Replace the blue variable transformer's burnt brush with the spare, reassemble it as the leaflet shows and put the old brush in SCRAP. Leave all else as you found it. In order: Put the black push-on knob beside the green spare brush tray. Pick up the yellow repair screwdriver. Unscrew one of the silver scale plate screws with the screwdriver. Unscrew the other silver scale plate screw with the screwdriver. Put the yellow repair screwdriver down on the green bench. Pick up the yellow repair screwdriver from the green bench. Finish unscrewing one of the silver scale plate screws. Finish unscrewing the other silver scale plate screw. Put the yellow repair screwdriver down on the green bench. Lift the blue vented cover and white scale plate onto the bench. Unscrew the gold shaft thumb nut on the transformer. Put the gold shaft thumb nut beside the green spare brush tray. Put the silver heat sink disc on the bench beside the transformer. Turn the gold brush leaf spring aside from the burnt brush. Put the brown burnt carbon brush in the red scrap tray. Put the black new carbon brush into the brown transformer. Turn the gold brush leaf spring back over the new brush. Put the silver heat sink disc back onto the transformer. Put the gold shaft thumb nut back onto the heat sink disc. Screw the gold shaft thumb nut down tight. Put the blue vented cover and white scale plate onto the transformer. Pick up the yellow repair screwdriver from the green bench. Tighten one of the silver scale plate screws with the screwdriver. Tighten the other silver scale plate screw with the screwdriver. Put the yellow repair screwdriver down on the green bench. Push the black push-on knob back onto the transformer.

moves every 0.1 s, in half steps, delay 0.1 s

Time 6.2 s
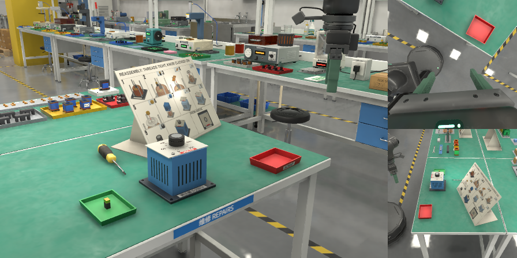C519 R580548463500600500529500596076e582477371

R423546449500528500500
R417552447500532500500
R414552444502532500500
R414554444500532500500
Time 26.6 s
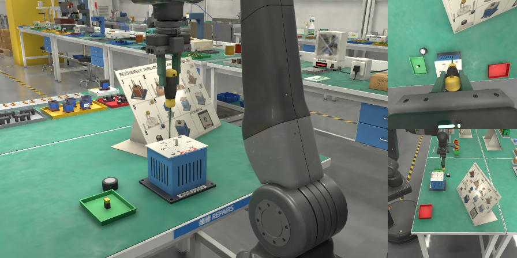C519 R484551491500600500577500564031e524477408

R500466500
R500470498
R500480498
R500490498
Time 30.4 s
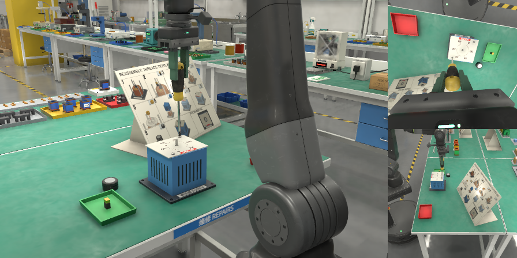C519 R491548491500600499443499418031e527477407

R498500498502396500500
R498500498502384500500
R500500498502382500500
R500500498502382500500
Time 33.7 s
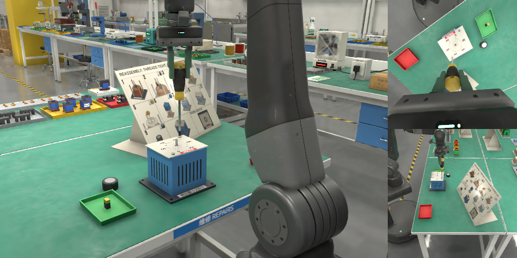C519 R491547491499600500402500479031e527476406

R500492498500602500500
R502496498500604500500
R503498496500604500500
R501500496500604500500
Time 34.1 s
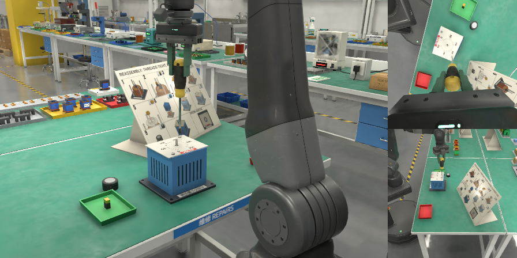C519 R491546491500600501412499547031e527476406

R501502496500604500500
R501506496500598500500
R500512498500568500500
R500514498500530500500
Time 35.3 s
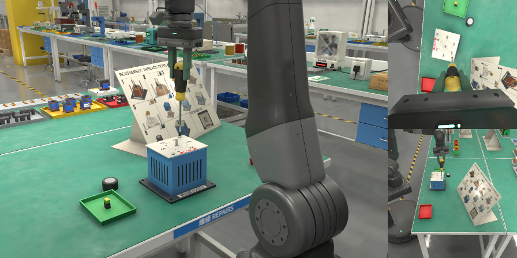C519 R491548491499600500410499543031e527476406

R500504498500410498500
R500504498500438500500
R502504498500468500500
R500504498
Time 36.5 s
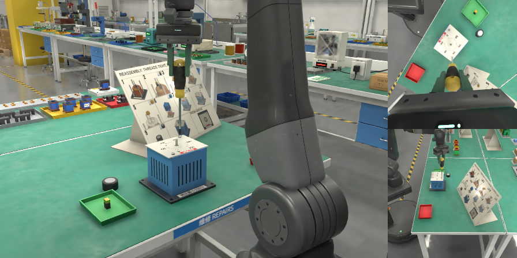C519 R491546491500600500403500523031e527476406

R501498496500614500500
R502498498500614500500
R500498498500614500500
R501498496500616500500
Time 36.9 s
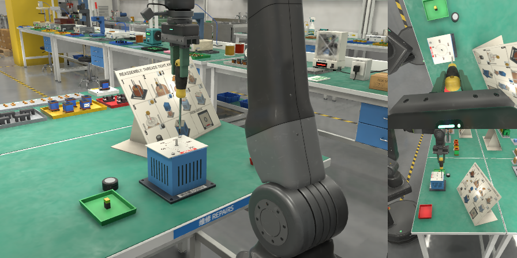C519 R491546491500600500453500588031e527476406

R501498496500616500500
R501498496500614500500
R499498496500614500500
R499498496500614500500
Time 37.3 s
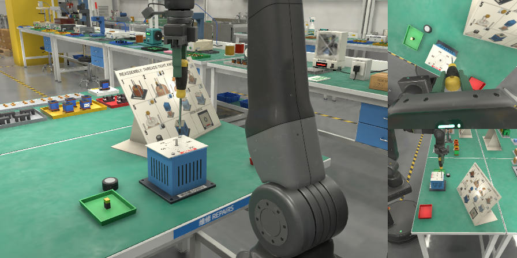C519 R491546491500600500536500593031e527476406

R500498498500614502500
R500498498500614502500
R500498498500616500500
R498498498500616500500
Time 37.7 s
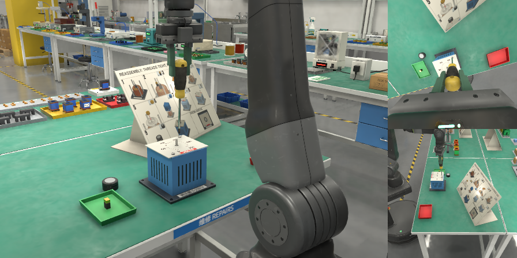C519 R491546491500600500594500534031e527476406

R498498498500614502500
R500498498500614502500
R500498498500614500500
R500500498500614500500
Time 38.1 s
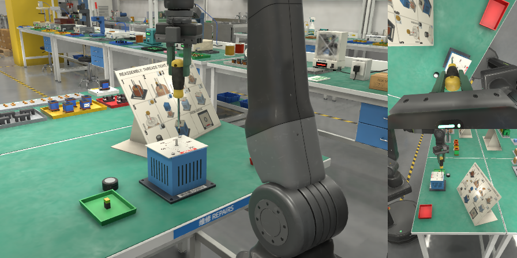C519 R491546491500600500587500451031e527476406

R500502498500614500500
R500506498500608500500
R500512498500574500500
R500514498500532500500
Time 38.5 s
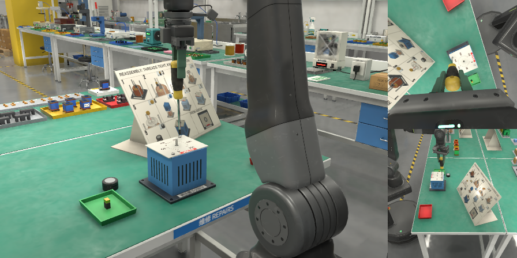C519 R491547491500600500525500403031e527476406

R500510498500492500500
R500510498500460500500
R500510498500424500500
R500510498500394500500
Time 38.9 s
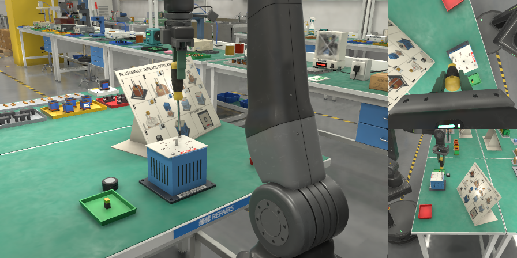C519 R491547491500600500538500407031e527476406

R500510498500382500500
R500510498500378498500
R500510498500378498500
R500510498500378498500
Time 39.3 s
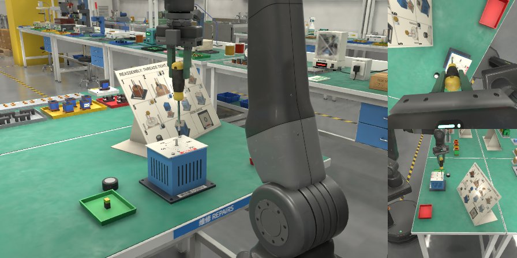C519 R491547491499600500595501468031e527476406

R500510498500378498500
R502510500500378498500
R502510500500378498500
R502510500500378498500
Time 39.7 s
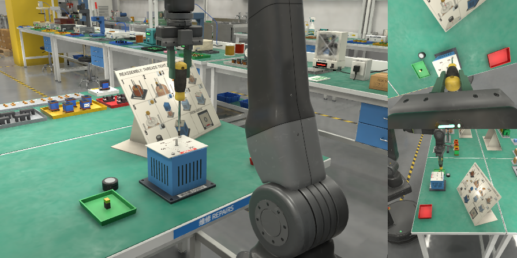C519 R491547490499600500584501554031e527476406

R500510500502378498500
R500510500502378498500
R500510502502378498500
R500510502502378500500
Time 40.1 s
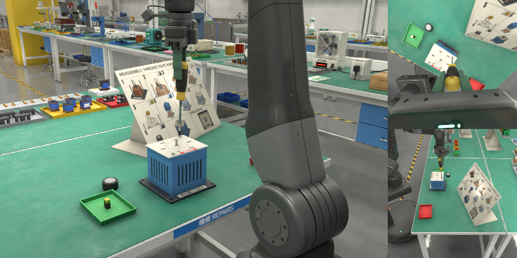C519 R491547490500600500511500599031e527476406

R500510502502378500500
R500510502502378500500
R498510502502378500500
R498510502502378500500
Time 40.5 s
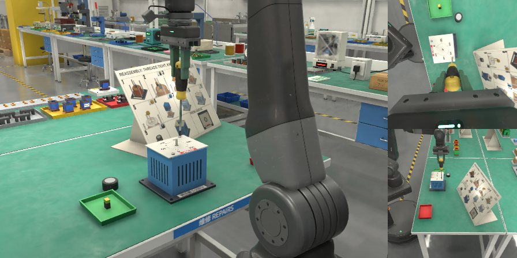C519 R492547491500600499429500571031e527476407

R498510500502376500500
R498510500502382500500
R498510500502408500500
R498510500502440500500
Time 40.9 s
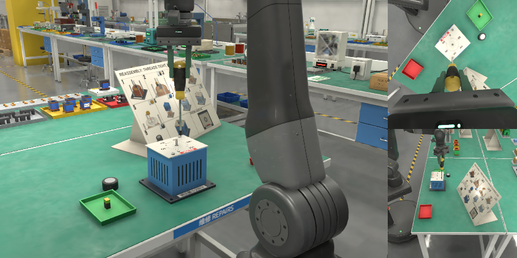C519 R491547491500600500400500493031e527477407

R500502500
R500496500502506502500
R500490500502552502500
R500488498500592500500
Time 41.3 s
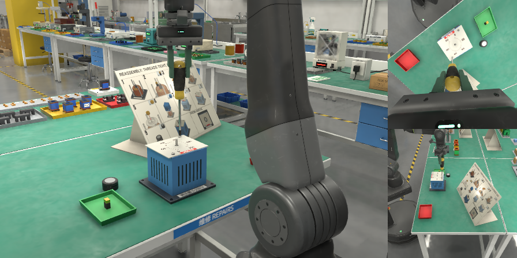C519 R491547491499600500401500485031e527477406

R501492496500610500500
R501496496500614500500
R503498496500614500500
R502498498500614500500
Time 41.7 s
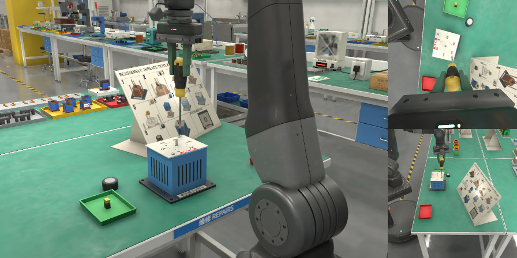C519 R491545491500600501421499561031e527476406

R500498498500614500500
R501498496500614500500
R501498496500614502500
R501498496500614502500
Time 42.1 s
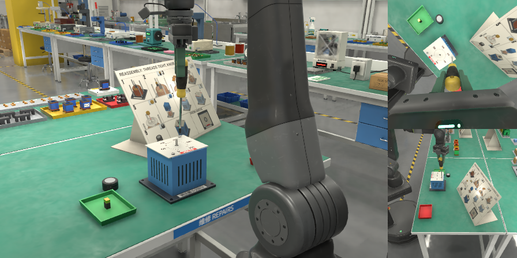C519 R491545491500600501494499600031e527476406

R499500496500616500500
R499500496498616500500
R498498498500614502500
R500498498500614502500
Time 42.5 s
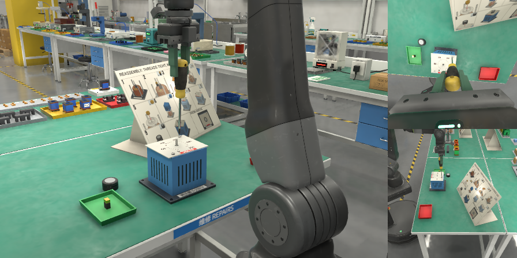C519 R491546491500600500572500570031e527476406

R501498496500614500500
R500498498500614500500
R498498498500614500500
R498498498500616500500
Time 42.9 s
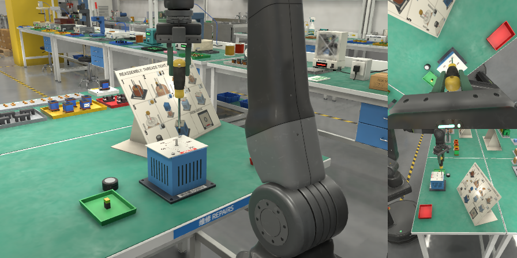C519 R491545491500600500600500492031e527476406

R500498498500616500500
R500500498500614502500
R500502500500614502500
R500506500500608500500
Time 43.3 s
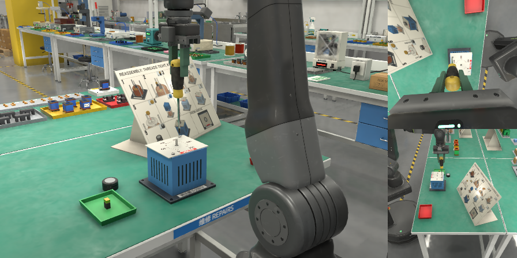C519 R491546491500600500559500419031e527476406

R500512498500572500500
R501514496502534500500
R500510498502512500500
hold
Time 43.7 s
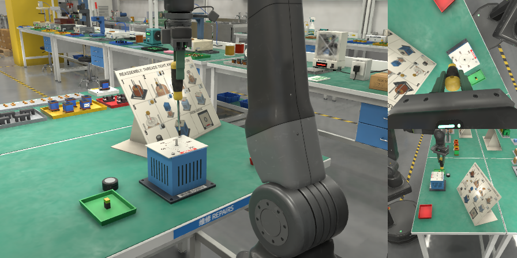C519 R491547491499600501517501401031e527476406

R500510500
hold
R500510498500496500500
R500510500500480498500
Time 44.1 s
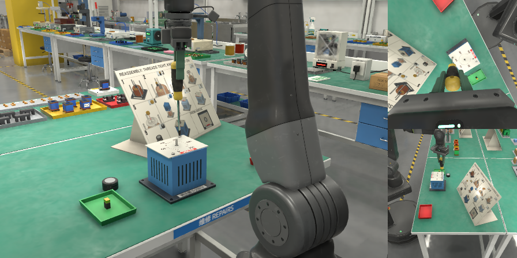C519 R491547491499600501516501401031e527476406

R500508500500456498500
R500508498500424498500
R500508498500394500500
R500508498500380500500
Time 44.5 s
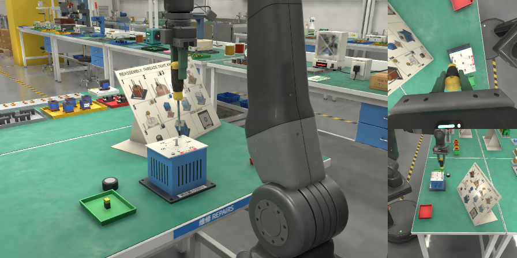C519 R491547491500600500555500416031e527476406

R500508498500378500500
R500506500502380500500
R500506498502378500500
R500506500502378500500
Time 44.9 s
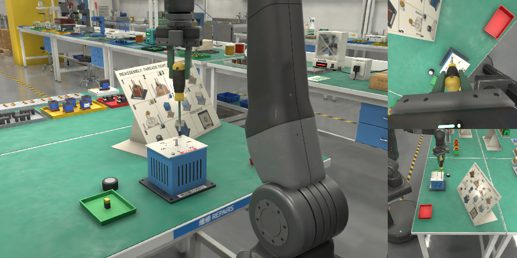C519 R491547491500600500599500490031e527476406

R500506500502378500500
R500506500502378500500
R500504500502378500500
R500504500500380500500
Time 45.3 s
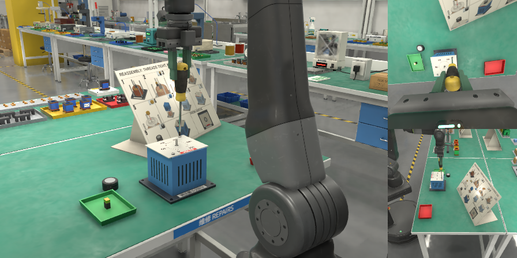C519 R491548491500600500570500572031e527476406

R500504500500380500500
R500504500500378500500
R500504498502378500500
R500504498502378500500
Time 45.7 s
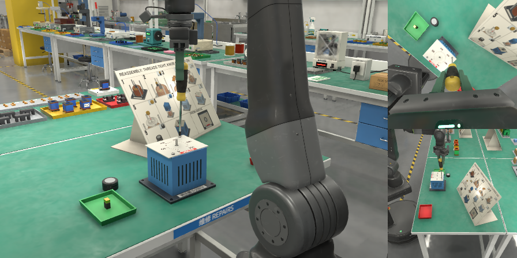C519 R491548491500600500488500599031e527476406

R500504500500378500500
R498504500500380498500
R498504500502380498500
R500504498502378500500
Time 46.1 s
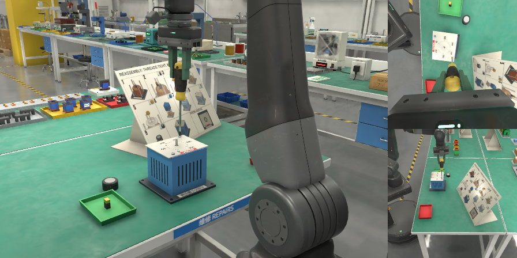C519 R491548491500600500415500553031e527476407

R500504500500382500500
R500504500500408498500
R500504500502440498500
R502496498502476500500
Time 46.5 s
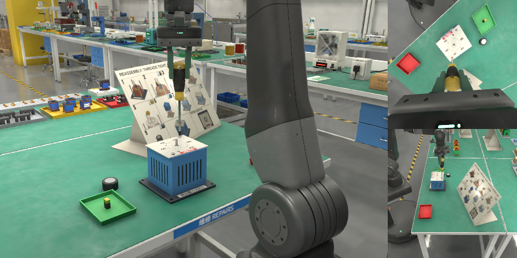C519 R491548491500600500402500482031e527477407

R502490498502508500500
R502484498502552500500
R500486498500592500500
R500492498500610500500
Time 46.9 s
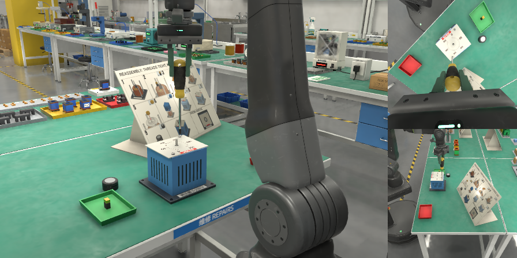C519 R491546491499600501400499502031e527476406

R500498498500614500500
R501498496500614500500
R501498496500614500500
R501498496500614500500
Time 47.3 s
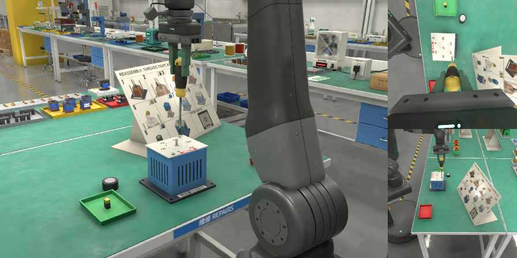C519 R491545491500600501436499576031e527476406

R501498496500614500500
R501498496500616502500
R501498496500616502500
R501498496498614500500
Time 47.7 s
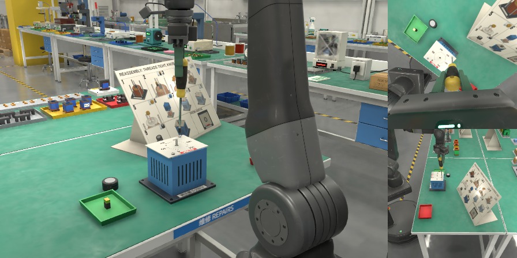C519 R491545491500600501516499599031e527476406

R500498498498614500500
R498500498500614500500
R498498498500614500500
R501498496500614500500
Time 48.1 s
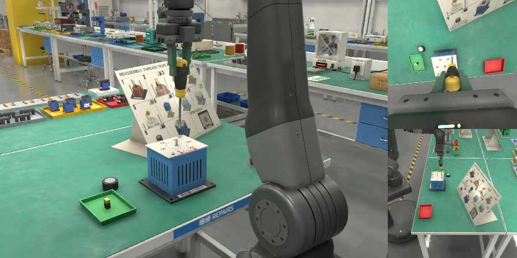C519 R491545491500600500585500553031e527476406

R500498498500616500500
R500498498502616502500
R498498498500614502500
R500498498500614500500
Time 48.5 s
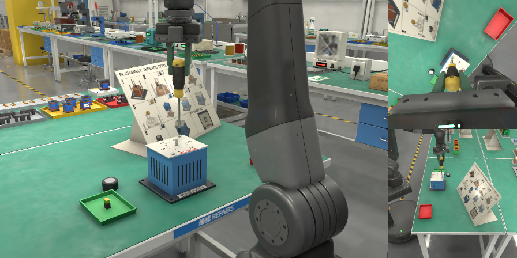C519 R491545491500600500595501470031e527476406

R500500500500614500500
R500502498500614500500
R500506498500608500500
R500512498500574500500
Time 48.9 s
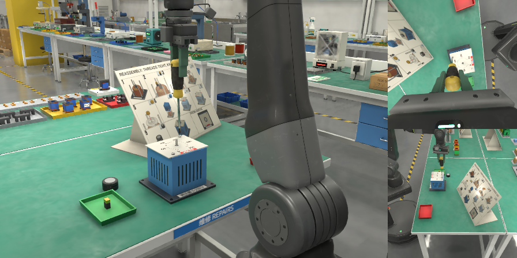C519 R491546491500600500541500409031e527476406

R500514498500532500500
R500510498502492500500
R500510498500460500500
R498508498500424500500
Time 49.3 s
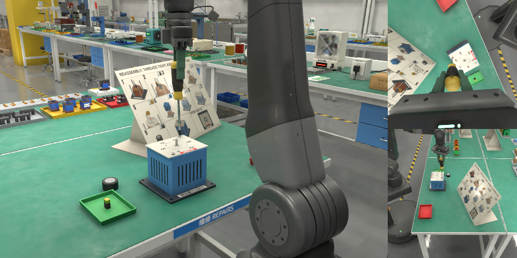C519 R491547491500600501526501403031e527476406

R500508498500394500500
R500510498500380500500
R500510498500378498500
R500510498500378498500
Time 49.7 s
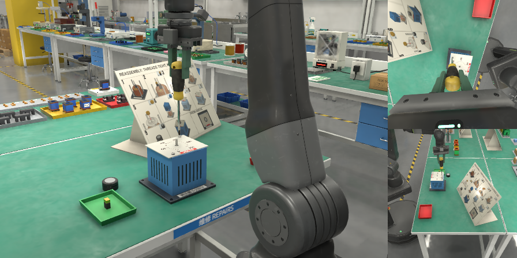C519 R491547491499600500586501448031e527476406

R500510498500378498500
R502510498500378498500
R502510500500378498500
R502510500500378498500
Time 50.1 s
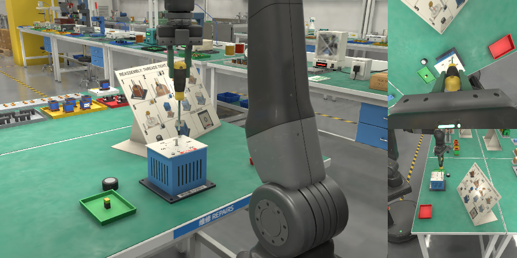C519 R491547490499600500594501534031e527476406

R502510500502378498500
R502510500502378498500
R502510502502378498500
R500510502502378498500
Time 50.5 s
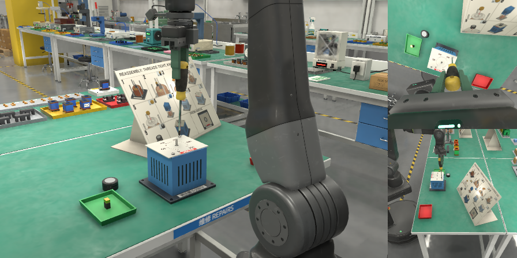C519 R491547490499600500532501595031e527476406

R500510502502378498500
R500510502502378500500
R500510502502378500500
R500510502502378500500
